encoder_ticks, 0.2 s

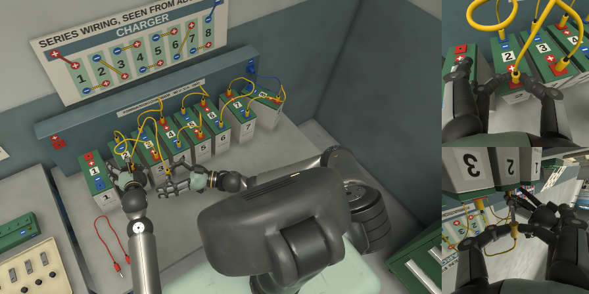R joints 41 43 -94 93 33 10 -37, 574 -19 944, 63 78 0, -78 63 -1, 9, tips 0 -16 128, 23 78 145, 0 11 130, -23 78 145. L joints 5 0 -18 100 4 -44 83, 669 76 930, 85 -20 -49, -29 -95 -11, 9, tips 0 15 143, 23 -78 145, 0 -12 146, -23 -78 145. Torso joints 813. Base. Camera 7 129 1918, 48 -31 -82, -52 -86 2
2519,2533,975,3107,2421,2160,1629,9,0,-16,128,23,78,145,0,11,130,-23,78,145,2107,2047,1848,3180,2097,1547,2995,9,0,15,143,23,-78,145,0,-12,146,-23,-78,145,813,0,0,2048

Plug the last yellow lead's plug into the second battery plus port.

2521,2533,975,3107,2420,2159,1630,0,0,-8,124,23,78,145,0,-3,122,-23,78,145,2110,2046,1848,3174,2097,1538,2994,0,0,9,141,23,-78,145,0,-2,142,-23,-78,145,812,0,0,2048
